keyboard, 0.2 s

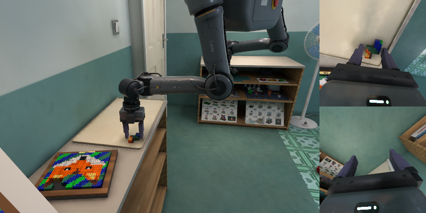R 419 451 1326, 0 100 0, -72 0 -69, 94. L -120 453 733, 0 100 1, 100 0 -9, 52. Base. Camera 481, -1 40 91, 100 2 0

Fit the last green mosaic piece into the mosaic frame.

L> f2 w1
